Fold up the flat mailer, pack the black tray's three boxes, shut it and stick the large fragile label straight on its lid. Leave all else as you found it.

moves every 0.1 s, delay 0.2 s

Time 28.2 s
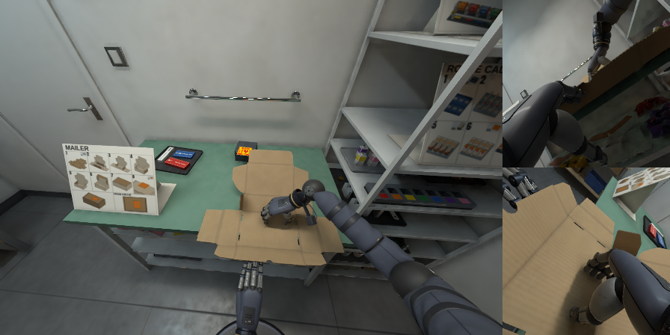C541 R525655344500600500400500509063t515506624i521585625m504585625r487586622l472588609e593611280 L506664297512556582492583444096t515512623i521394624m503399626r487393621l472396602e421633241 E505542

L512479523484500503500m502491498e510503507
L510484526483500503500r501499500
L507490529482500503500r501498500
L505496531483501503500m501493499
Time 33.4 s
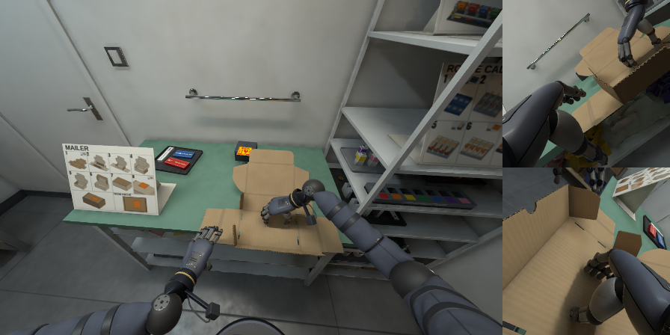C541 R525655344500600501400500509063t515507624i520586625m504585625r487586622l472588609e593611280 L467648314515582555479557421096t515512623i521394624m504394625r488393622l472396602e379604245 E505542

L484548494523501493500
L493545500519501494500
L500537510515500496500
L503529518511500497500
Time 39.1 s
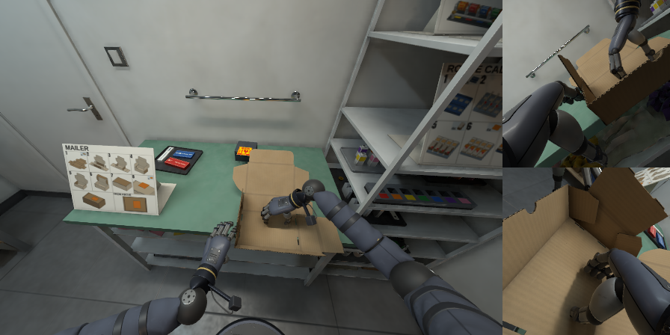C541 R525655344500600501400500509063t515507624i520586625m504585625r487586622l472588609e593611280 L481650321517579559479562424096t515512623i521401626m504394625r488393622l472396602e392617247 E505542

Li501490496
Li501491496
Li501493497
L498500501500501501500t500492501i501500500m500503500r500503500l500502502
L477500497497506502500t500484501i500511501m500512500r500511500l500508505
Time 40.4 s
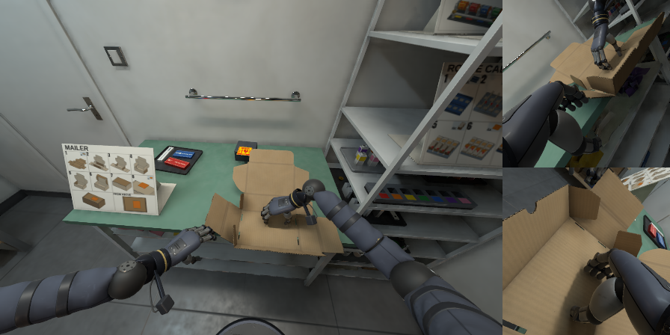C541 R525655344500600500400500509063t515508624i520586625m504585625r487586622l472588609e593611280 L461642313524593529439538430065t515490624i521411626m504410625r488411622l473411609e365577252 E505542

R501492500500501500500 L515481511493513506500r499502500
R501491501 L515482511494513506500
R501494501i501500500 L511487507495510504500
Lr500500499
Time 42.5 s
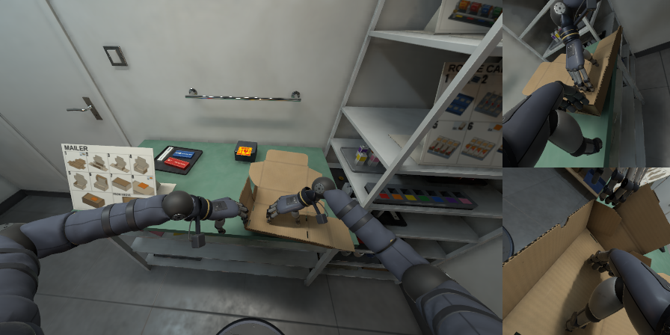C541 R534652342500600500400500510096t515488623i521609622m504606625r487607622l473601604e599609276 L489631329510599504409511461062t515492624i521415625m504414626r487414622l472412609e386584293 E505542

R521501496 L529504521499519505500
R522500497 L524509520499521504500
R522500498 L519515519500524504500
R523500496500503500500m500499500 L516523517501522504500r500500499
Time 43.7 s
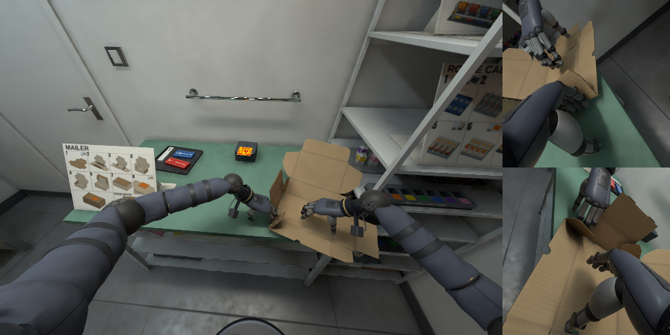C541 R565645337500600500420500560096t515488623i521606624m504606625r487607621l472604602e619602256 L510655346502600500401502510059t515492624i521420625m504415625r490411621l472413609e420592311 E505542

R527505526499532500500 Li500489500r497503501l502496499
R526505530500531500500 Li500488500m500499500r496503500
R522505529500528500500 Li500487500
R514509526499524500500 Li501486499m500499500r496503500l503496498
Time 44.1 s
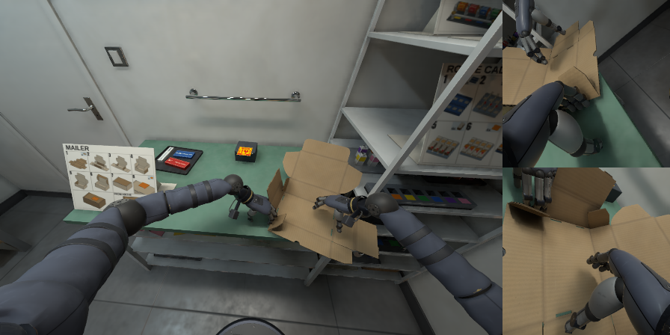C541 R576645345500600500456500590096t515488623i521606624m504606625r487607621l472604602e621602252 L510656346501600501401501510060t516492624i521420625m504415625r489413622l471413610e420593311 E505542

R497517521495518499500 Li501485499
R481522515493512498500 Li501484499m500498500r496503501
R468517509495508498500 Li501483499l502495498
R467509504499505499500 Lt498500501i501482499r495503501
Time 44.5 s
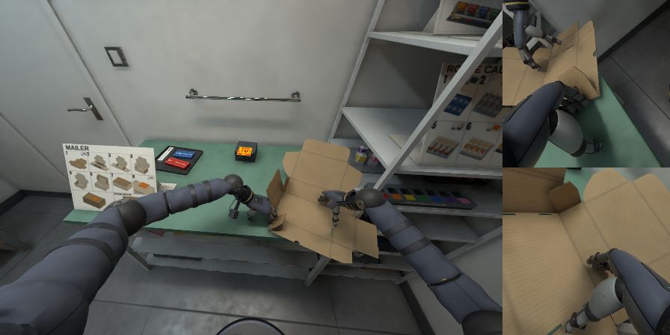C541 R578650354500600495486505599096t515488623i521606624m504606625r487607621l472604602e614608258 L510656346501600500401501510060t516492624i521420625m504415625r489413621l473414610e420593311 E505542

R481504502 Li501481498l501494497
R495502501 Lr495504500l500494497
Li502480498r496505500l500494497
Ll500493496
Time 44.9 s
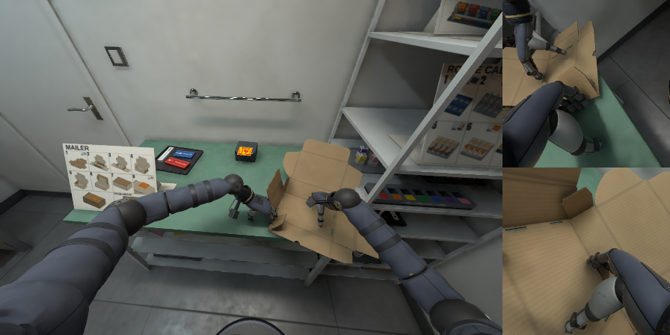C541 R568653355501600494493506600096t515488623i521606624m504606625r487606621l472604602e606613263 L510656346501600500401501511060t515491625i520419626m504414625r488412622l474414610e421593312 E505542

Lt498502500i502479498l499491496
Li502478497m501500500r496506500l498490496
R502503503 Lt498503499i503478497l498491496
Li504477497r496509501
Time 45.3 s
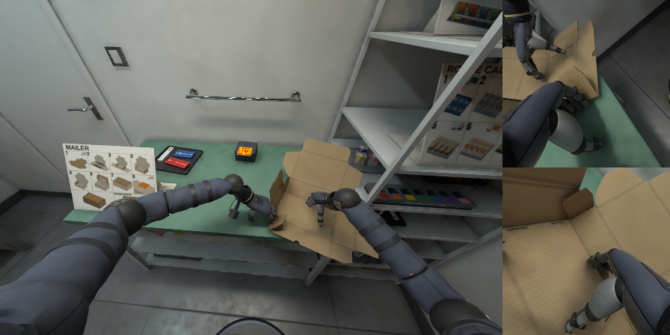C541 R568653355501600494493506600096t515488623i521606624m504606625r487606621l472604602e606613263 L510656346500600501401500510059t515490625i519418625m504413625r488410621l473412608e421593312 E505542

R502503503 Lt498504499i505477497r496510501
Li505476497r496511501l498489496
Lt498504500m500501500r496512501l500493498
Lt497505500i506475496r496513500l500494499
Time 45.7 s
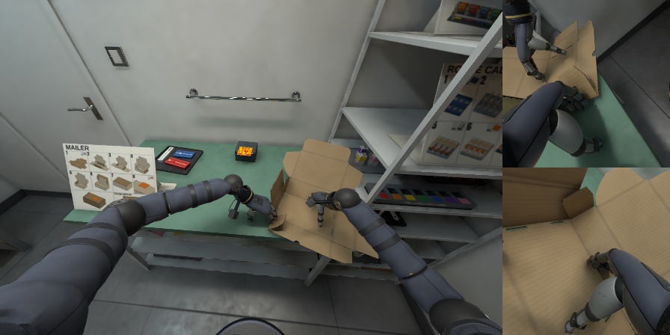C541 R568653355501600493493507600096t515488623i521606624m504606625r487606621l472604602e606613263 L510656346501600501401501510060t515490624i519418625m504413625r488410621l472411608e420593311 E505542

Lr496513500l501495499
Li507474496m500501501r496513500
Lt497506501l502495498
Li507474496m500502501
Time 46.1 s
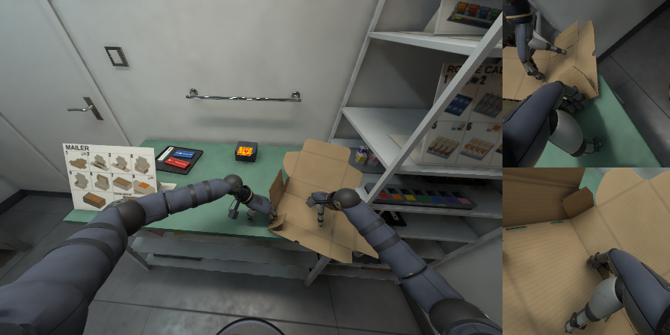C541 R568653355501600494493506600096t515488623i521606624m504606625r487606621l472604602e606613263 L510656346501600501401501510060t516490624i520417625m504414625r488419621l471410608e420593311 E505542

R501501501t500503501i500492501m500496500r500496500l500497502 Lt497507501r495503500l502496499
R499498496499499501500t500511501i500483501m500488500r500488500l501491505 L499507498i508473496r495502500l503496499
R497496492m500488500r500488500 L494504497499500500500r495501501
R497497494500497500500t500513500i500488500m500488500r500488500l501491504 L490499494t499505499i504486498m500501500r497497501l503500500
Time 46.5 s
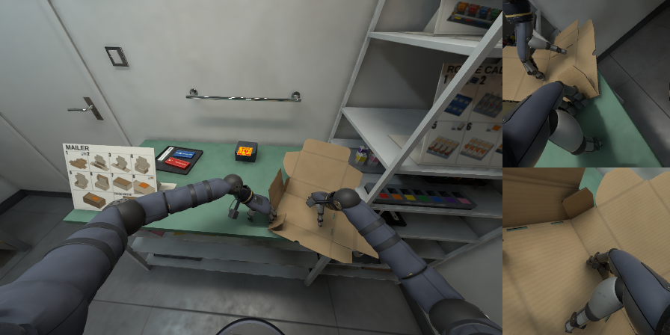C541 R567653354501600493492507599093t515491624i521598625m504602625r488602622l472601604e606613263 L509656346500600501401500510063t514492625i521414625m504413626r488420621l471409608e419592311 E505542

R499499498500495500500t500511500m500489500r500490500l500491503 L488494490499500500500t502492500i500506500m500503500r500494500l501503501
R501500501500493500500t500507501i500494501m500497500 L485488484t503478498i498520500m500504499l500504501
R501500501501492501500t500504500i500499500m500498500r500498500 L480484479500499500500t503468496i497528500m500507499r502496499l500504501
R499500501501491501500t500506500i500496500m500499500r500498500 L479481477501493498500t502474495i498517499m500507499r501498500
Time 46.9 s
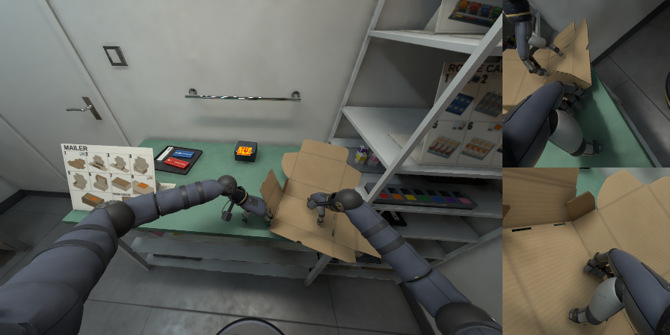C541 R566652352501600493485507599066t515506625i521586625m504588625r488588622l473589609e607612261 L503653341501600501401501511059t514488625i522413625m504416625r487416622l473410609e411591308 E505542

R498500501501489500500t501516499i500492500m500495500r500499500 L479480477502486496500t500515500i500493500m500496500
R498500502501488500500t500501500i500499500m500499500 L481481476503478494500t499524503
R500500502501487501500t500496500i500504500m500498500 L484485475504473493500t499524503
R501501501500486501500i500506500 L487492471505473492500
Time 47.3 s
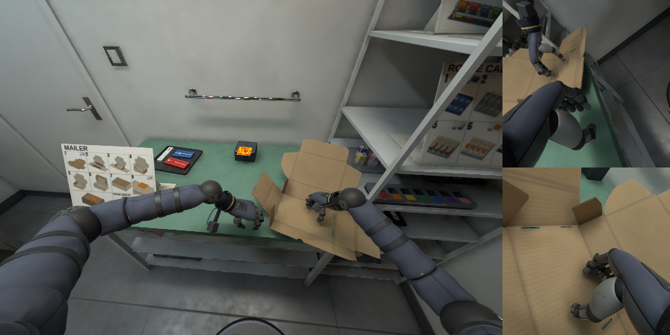C541 R566652353501600495472506596052t516515624i521580625m504586625r488586622l472588609e608611261 L495646333504600504400505496040t516475623i521423625m504419625r488414622l472412609e400589302 E505542

R500500501501485501500m500499500 L487498468504474492500
R500500502501484501500 L487501467504475493500
R500501503501483501500 L487502467505475493500
R500501503501482501500 L488502467505474493500
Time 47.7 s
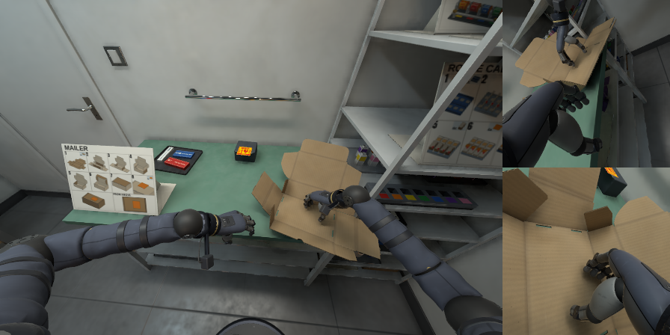C541 R566652354501600496449504586062t515508625i521585626m504586625r488586622l472588609e610608263 L489643319513598515413519454062t515492625i521415625m504414625r488414622l472412609e383594281 E505542

R500501503501481501500 L488503466505474493500
R500501504501480501500 L490508466505473493500e503526445
R500500504502479501500 L491513466505473493500e509526442
R500500505502478501500 L492511463505473493500e513524438
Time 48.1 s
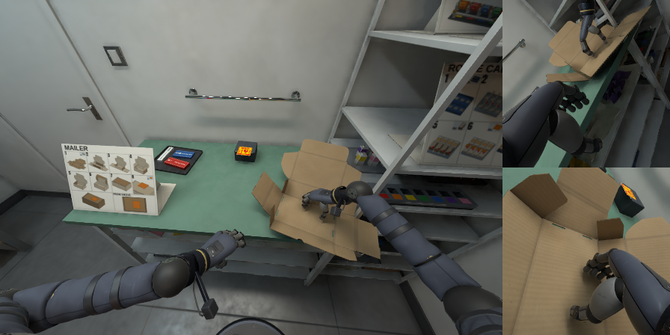C541 R565652355501600497429502571062t515508625i521585626m504586625r488586622l472588609e610606266 L484643306516595526435530430062t515492625i521415625m504414625r488414622l472412609e381602263 E505542

R500501504501479501500 L491507461504475494500e515518439
R500501503501487500500 L495503474503484496500e511510461
L498503490
hold
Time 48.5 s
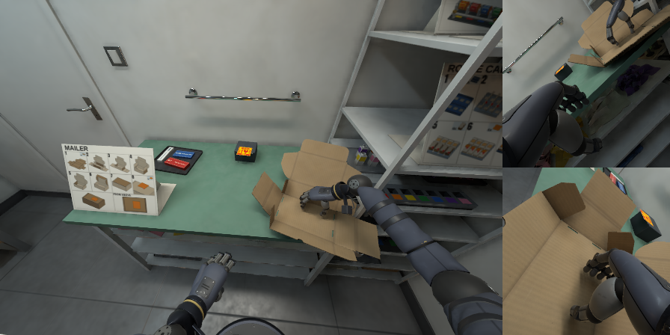C541 R565652357500600500411500546062t515508625i521585626m504586625r488586622l472588609e608604272 L480646291514592537469540414062t515492625i521415625m504414625r488414622l472412609e385611238 E505542

hold
L501501500
hold
R500499499
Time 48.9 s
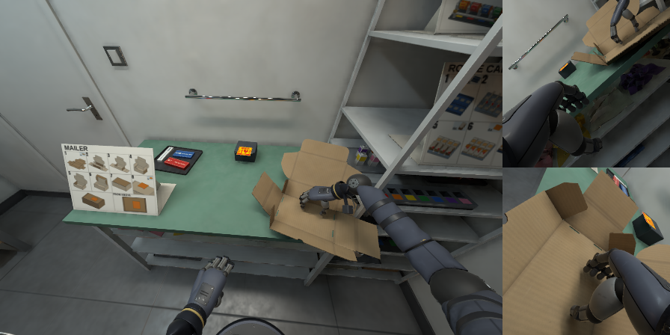C541 R565653357500600500411500545062t515508625i521585626m504586625r488586622l472588609e607604273 L480647291513591539471541414062t515492625i521415625m504414625r488414622l472412609e386612234 E505542

R500498498
hold
hold
R499500499
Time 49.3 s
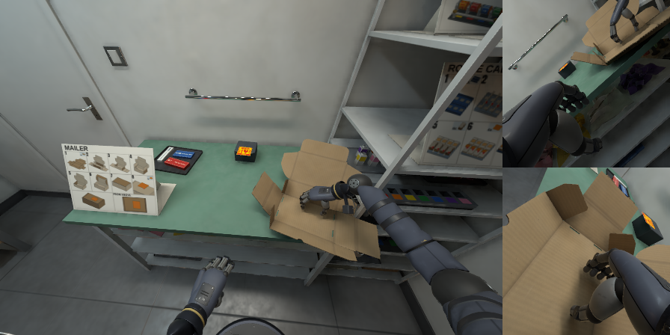C541 R565652357500600500411500545062t515508625i521585626m504586625r488586622l472588609e608604273 L480647291513591539470541414062t515492625i521415625m504414625r488414622l472412609e386612234 E505542

hold
hold
R502507500500498500500
R505514500500496500500
R503512500
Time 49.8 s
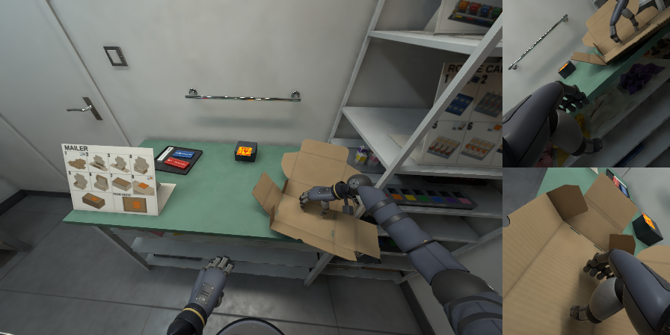C541 R565652356500600500411500545062t515508625i521585626m504586625r488586622l472588609e608604272 L480647291513591539470541414062t515492625i521415625m504414625r488414622l472412609e386612234 E505542

hold
R492505496499499500500t499500500
R480505492499498500500
R471505489499497500500
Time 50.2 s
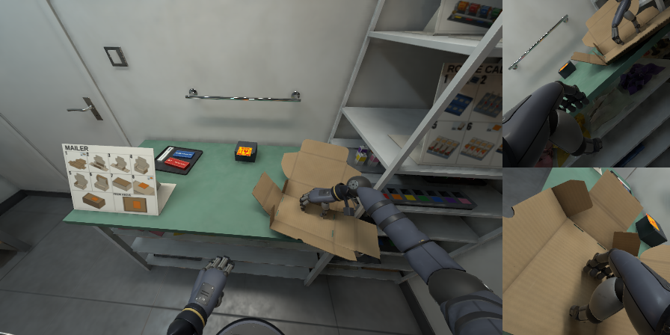C541 R566655357500600500409500542062t515508625i521585625m504585625r488586622l472588609e607605273 L480647291513591539470541414062t515492625i521415625m504414625r488414622l472412609e387612235 E505542

R469505488499496500500m500501501
R469505488499494500500t501503500i501503500m500502501
R469505489499494500500
R470505489500494499500t502503500
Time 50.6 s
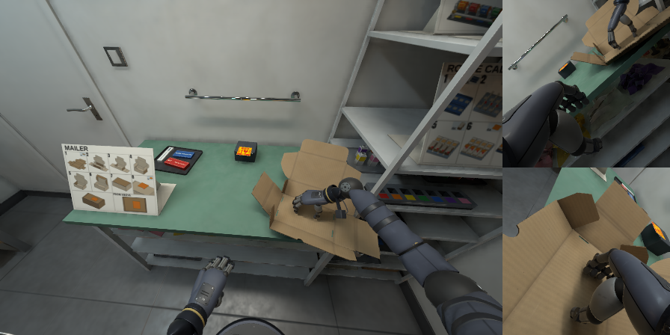C541 R555655353500600500407500537063t514506624i521584625m504584625r488586622l472588609e604607273 L480647291513591539470541414062t515492625i521415625m504414625r488414622l472412609e387612235 E505542

R469505489499493500500t502503500m500504501
R469505489499492500500t502503500
R469505489499492500500m501505501
R469505489499491500500t502504500
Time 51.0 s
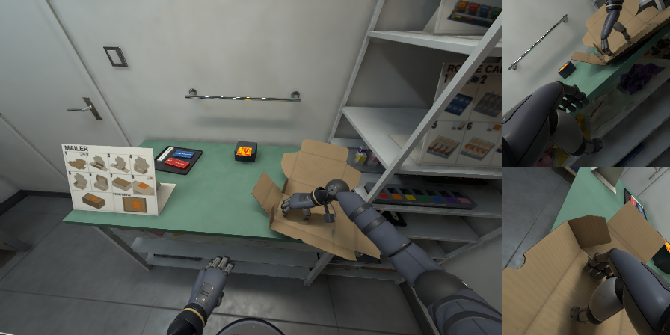C541 R544655350500600500405500530062t514507624i521586625m504583625r488586622l472588609e601609274 L480647291513591539470541414062t515492625i521415625m504414625r488414622l472412609e386612235 E505542

R469505490499491500500m501506501
R469505490499491499500
R470505490499491499500
R479505493499493500500
